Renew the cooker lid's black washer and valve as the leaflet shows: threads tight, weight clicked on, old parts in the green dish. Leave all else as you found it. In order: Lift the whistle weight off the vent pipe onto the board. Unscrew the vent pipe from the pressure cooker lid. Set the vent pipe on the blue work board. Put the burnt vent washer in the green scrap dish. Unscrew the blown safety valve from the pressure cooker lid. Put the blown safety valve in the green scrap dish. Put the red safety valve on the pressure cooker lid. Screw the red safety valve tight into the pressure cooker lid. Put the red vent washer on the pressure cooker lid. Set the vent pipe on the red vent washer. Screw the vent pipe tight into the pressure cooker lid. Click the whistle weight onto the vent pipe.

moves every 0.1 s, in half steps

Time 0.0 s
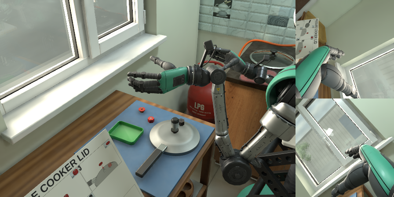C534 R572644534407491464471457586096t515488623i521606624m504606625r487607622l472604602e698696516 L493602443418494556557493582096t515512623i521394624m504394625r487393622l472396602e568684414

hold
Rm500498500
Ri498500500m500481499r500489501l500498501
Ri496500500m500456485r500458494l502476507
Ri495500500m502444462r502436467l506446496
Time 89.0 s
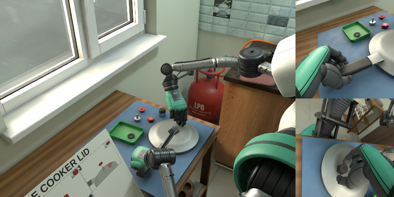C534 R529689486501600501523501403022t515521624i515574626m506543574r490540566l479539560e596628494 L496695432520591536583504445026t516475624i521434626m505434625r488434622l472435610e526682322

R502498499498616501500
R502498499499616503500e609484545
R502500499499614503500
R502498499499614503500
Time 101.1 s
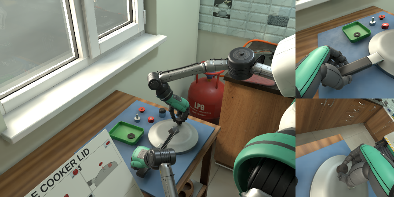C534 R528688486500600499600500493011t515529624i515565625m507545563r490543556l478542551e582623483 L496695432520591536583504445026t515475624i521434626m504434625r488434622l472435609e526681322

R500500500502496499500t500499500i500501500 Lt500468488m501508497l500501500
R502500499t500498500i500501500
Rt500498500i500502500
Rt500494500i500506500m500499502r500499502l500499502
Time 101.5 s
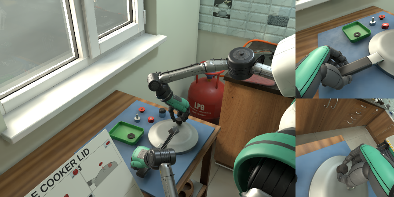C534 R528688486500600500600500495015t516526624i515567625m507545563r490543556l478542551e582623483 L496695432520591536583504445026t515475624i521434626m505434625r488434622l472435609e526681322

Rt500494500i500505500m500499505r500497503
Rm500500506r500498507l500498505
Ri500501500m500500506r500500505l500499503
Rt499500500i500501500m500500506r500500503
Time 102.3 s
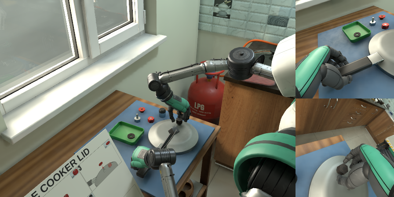C534 R528688486500600500600500494022t515521624i515573625m507543574r490541564l479540557e582623483 L496695432520591536583504445026t515475624i521434626m505434625r488434622l472435609e526681322

R500498500500508500500
R500498500500544500500r500499501
R500500500500580500500r500499501l500500501e506514506
R500502500500598500500
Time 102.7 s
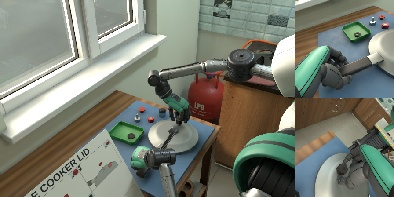C534 R528688486500600500591500458022t515521624i515573625m507543574r490540566l478539559e583625483 L496695432520591536583504445026t515475624i521434626m505434625r488434622l472435609e526681322

R498500501501600502500
R501500502501600502500e549506544
R503498501498600501500
R502498499498600501500
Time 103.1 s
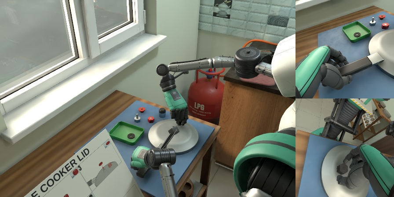C534 R528688486500600501540500408022t515521624i515573625m507543574r490540566l478539559e591626491 L496695432520591536583504445026t515475624i521434626m505434625r488434622l472435609e526681322

R500498500499602503500e589496554
R500498500501602502500
R502498499499600503500t500503500i500497500e596488543
R501500497499600503500t500508500i500492500
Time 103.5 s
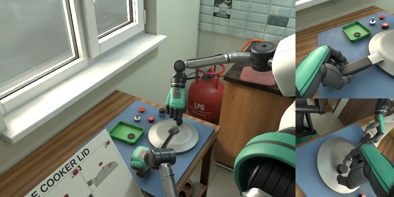C534 R528688487501600501470501405020t515522624i515572625m507543574r490540566l478539559e609625501 L496695432520591536583504445026t515475624i521434626m505434625r488434622l472435609e526681322

R502498499499592503500t500501500i500498500e584478525
R501498497499558503500t501507499i501494499m500500499r500500499l501500499
R501498497499512503500t500501500i500498500m499500500r500501500l501500500
R500500500500456500500t500503500i500496500r500501500
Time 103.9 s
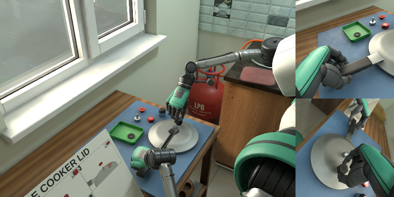C534 R528688487500600500443500418013t515527624i515567625m506543573r490540566l479539559e620622504 L496695432520591536583504445026t515475624i521434626m505434625r488434622l472435609e526681322

R500500500500414500500t500499500i499501500
R498500501500396500500t501507498i501493498m500501499r500500499l500500499e403516469
R499500498499392498500t501514496i502485495m500500497r500500497l500500497
R500498500499392498500t501519494i503481494
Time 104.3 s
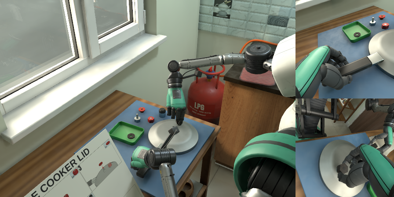C534 R528688486500600500513500401011t515528624i515565625m506543572r490541564l479540558e603626498 L496695432520591536583504445026t515475624i521434626m505434625r488434622l472435609e526681322

R500498500499392498500t501517495m500500497r500500497e407502442
R500498500500392500500t502518495m500500497r500500497l500500498
R500498500502392499500m500500497l501500498
R500498500502392499500m500500497r500500497l501501498e447488454
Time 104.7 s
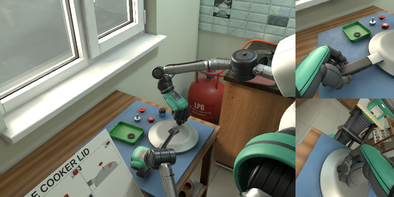C534 R528688486499600499578500437010t514529624i516565625m506543568r490540561l479540555e587627487 L496695432520591536583504445026t515475624i521434626m505434625r488434622l472435609e526681322

R498496501502402499500m500500497r500500497l500501498
R500490500502438499500
R500490500t503517495m500500497r500501497l500500498
R501492502502496499500
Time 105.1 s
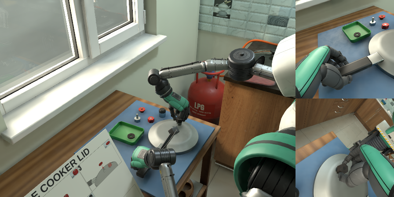C534 R528686486499600500595501470010t515529624i516565625m506543565r491541558l479540553e583624483 L496695432520591536583504445026t515475624i521434626m505434625r488434622l472435609e526681322

Rm500501498l500501498
Rr499501499
hold
R500498500
R500490500
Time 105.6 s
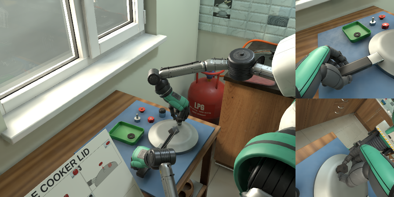C534 R528686487500600500595500470011t515529624i516565625m506544563r490542556l478542551e583624483 L496695432520591536583504445026t515475624i521434626m505434625r488434622l472435609e526681322

R500484500500506500500
R500488500498528501500
R500494500496554505500e520502519 Lt501468488i499517495m500508497l501502500
R500498500494578506500
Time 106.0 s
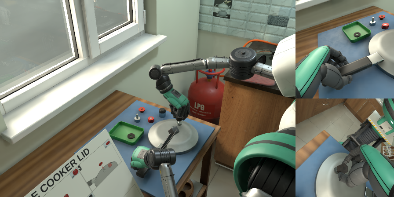C534 R528684486498600499584501446011t515529624i516565625m506544563r490542556l478542551e584624485 L496695432520591536583504445026t515475624i521434626m504434625r488434622l473435609e526681322

R501496502492592507500
R503496501489598506500e571506555
R503496501488600507500
R500494500487600505500e596504555
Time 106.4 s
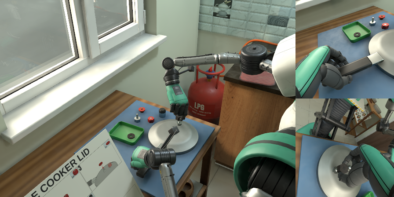C534 R528683486492600495529498404011t515529624i516565625m506544563r490542556l478542551e598625495 L496695432520591536583504445026t515475624i521434626m504434625r488434622l473435609e526681322

R500496500484600504500
R500494500481600503500e609502541
R502494499480600502500
R500494500480600502500
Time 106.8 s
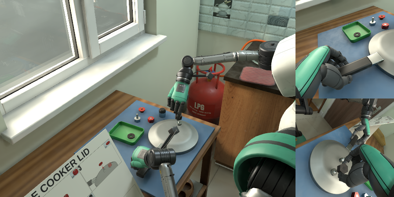C534 R527682486487599491460486409011t515529624i516565625m506544563r490542556l478542551e618626504 L496695432520591536583504445026t515475624i521434626m504434625r488434622l473435609e526681322

R499496498479600500500e595492514
R497496499477598499500
R495496498477594499500e564470501
R492496498479578500500
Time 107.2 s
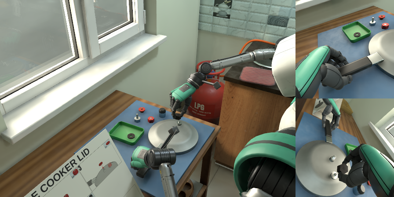C534 R526682487481597487412477458011t515529624i516565625m506544563r490542556l478542551e635622506 L496695432520591536583504445026t515475624i521434626m504434625r488434622l473435609e526681322

R492496498484562500500
R493500499487554498500e499440494
R490498499487548498500t504517495i502484495m500501499r500501499
R491496500490538499500
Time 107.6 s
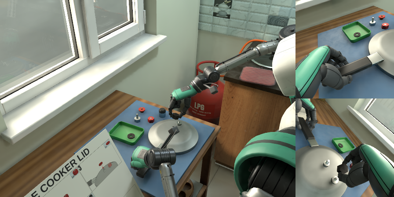C534 R524681486476596485403475495011t516529624i516565625m506545563r490542556l478542551e636611505 L496695432520591536583504445026t515475624i521434626m504434625r488434622l473435609e526681322

R493498499490530499500
R493498499492526498500
R490500499491526496500 Ll499502500
R489498501492528498500
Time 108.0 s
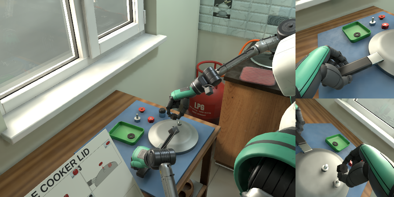C534 R522681486475595483404478514011t516529624i516565625m506545562r490543556l478542551e632605503 L496695432520591536583504445026t515475624i521434626m504434625r488434622l472435609e526681322

R489496501493528499500
R482496501490530499500 Ll500503499
R451498497485542497500e453522501
R417498495484550495500
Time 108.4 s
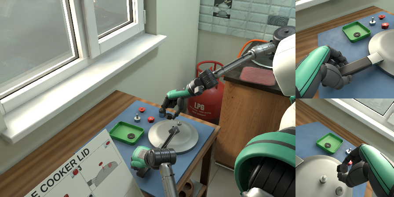C534 R515681486473594482411482541011t516529624i516565625m506545562r490543556l478542551e630612505 L496695432519591536583504445026t515475624i521434626m504434625r488434622l472436609e526681322

R396498493486546496500
R390498492489536497500
R390500492490530499500
R390500492490530499500t501517495e391512455
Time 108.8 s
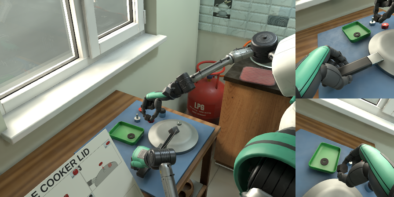C534 R493681484470594481424489564011t516529624i516565625m506545562r490543556l478542551e608615500 L496695432520591536583504445026t515475624i521434626m504434625r488435622l472436609e526681322

R390502494489530497500e391512443
R391506493489528497500e395520434
R405518493492522498500e409534434
R425534493496518500500e427540437 Ll501502500
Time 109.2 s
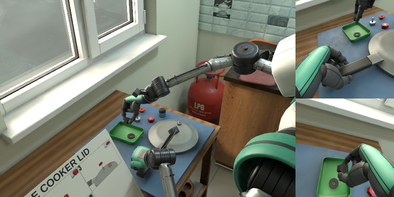C534 R472684483469593479436496577011t515529624i516565625m506545562r490543556l478542551e587619487 L496695432520591536583504445026t515475624i521434626m504434625r488435622l472436609e526681322

R452542496498510501500e452536453
R476540497
R491524500
hold
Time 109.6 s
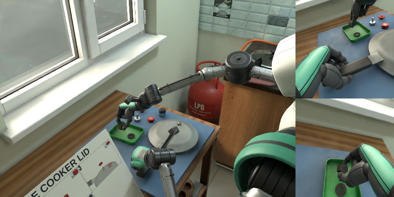C534 R467690483469593480438496579011t515529624i516565625m506545562r490543556l478542551e580626480 L496695432520591536583504445026t515475624i521434626m504434625r488435622l472436609e526681322

R500500500
hold
R500502500
R500512500
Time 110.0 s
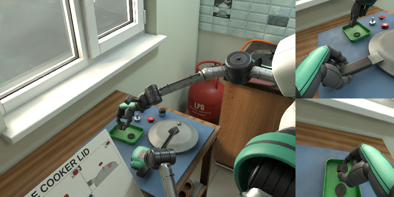C534 R467690483468593480438496579011t515529624i516565625m506545562r490543556l478542551e580626480 L496695432520591536583504445026t515475624i521434626m504434625r488435622l472436609e526681322

R499522498
R499528498
R500524500t501512497i501488497
R501516502t500504499i500497499
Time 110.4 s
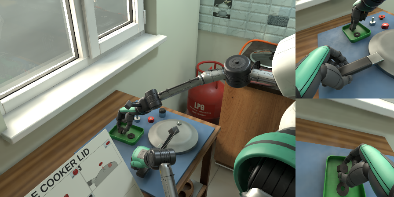C534 R467696483469593480438496579011t515529624i515565625m506545562r490543556l478542551e579629479 L496695432520591536583504445026t515475624i521434626m504434625r488435622l472436609e526681322

Rt500499500i500501500
Rt500499500
Rt500498500i500501500
Rt500498500i500502500
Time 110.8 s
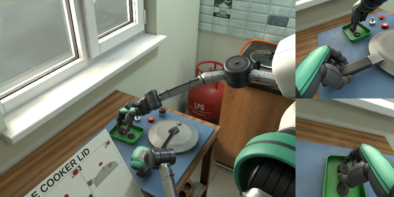C534 R467696483468593480438496579015t515526624i515568625m506545562r490543556l478542551e579629479 L496695432520591536583504445026t515475624i521434626m504434625r488435622l472436609e526681322

Rt500497500i500503500
Rt500497500m500500501r500500501
Rt500497500i500502500m500499505r500497503l501498503
Rt500497500m500499506r500498506l501498506
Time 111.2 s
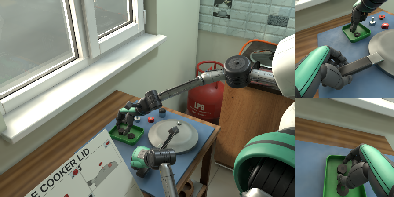C534 R467696483468593480438496579019t515523624i515570625m506545565r490541558l479540553e579629479 L496695432520591536583504445026t515475624i521434626m504434625r488435622l472436609e526681322

R500494500t500496500i500504500m500500506r500499504
R500476500t500493500i500507500m500500506r500500503l500499502
R500460500m500500502r500500502l500500502
R500452500i500504500m500499504
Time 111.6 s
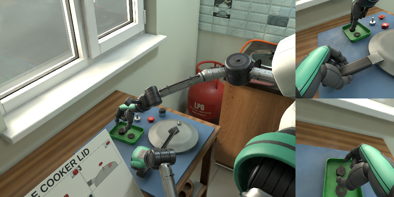C534 R467691483468593480438496579029t515517624i515577625m506544571r490540562l479539557e580627480 L496695432520591536583504445026t515475624i521434626m504434625r488435622l472436609e526681322

R502458499r500500502l500500502e503472505
R502474499t500499501r500500502l500500502
Rm500500501r500500502
Rr500500502
hold
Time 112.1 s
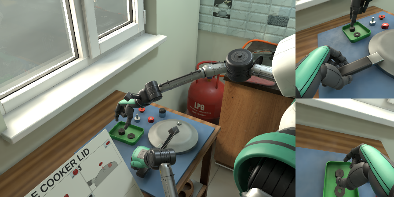C534 R467686483468593480438496579030t515515625i515578625m506543574r490540565l478539559e580623480 L496695432520591536583504445026t515475624i521434626m504434625r488435622l472436609e526681322

R501496502499502498500
R507482505500508496500
R516470509501514490500
R531472519502522483500
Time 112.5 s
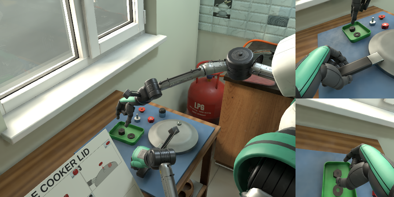C534 R469683484470594482442498582030t515516625i515578625m506544574r490540566l478539559e580621480 L496695432520591536583504445026t515475624i521434626m504434625r488435622l472436609e526681322

R544482526501526481500 Lt500468488l501503499
R551490531503528480500
R555494534503528480500
R556498535506528481500e507478505
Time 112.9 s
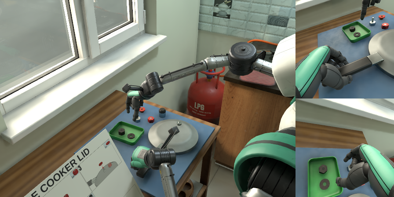C534 R479681490480597488459503591030t515516625i515578625m506544574r490540566l478539559e582617482 L496695432520591536583504445026t515475624i521434626m504434625r488435622l472436609e526681322

R558500535506530481500 Ll501501500
R558502535506530481500
R555504534506530481500
R552512533507530483500
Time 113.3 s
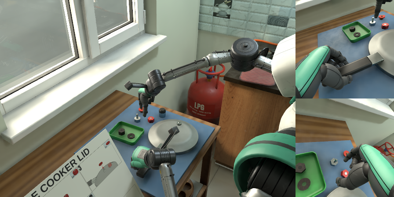C534 R491681497491599494480504598030t515516625i515578625m506544574r490540566l478539559e584614483 L496695432520591536583504445026t515475624i521434626m504434625r488435622l473435609e526681322

R547522527507528485500
R534534520507522487500
R519536510506516490500
R506524503e486510487
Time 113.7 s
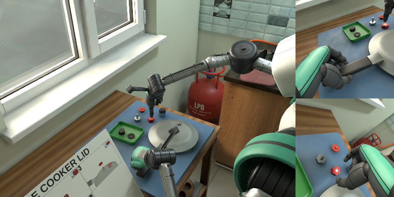C534 R499687502499600500497500600030t515516625i515578625m506544574r490540566l478539559e582617482 L496695432520591536583504445026t515475624i521434626m504434625r488435622l473435609e526681322

R503508501
hold
hold
R496514500t500504500i500497501
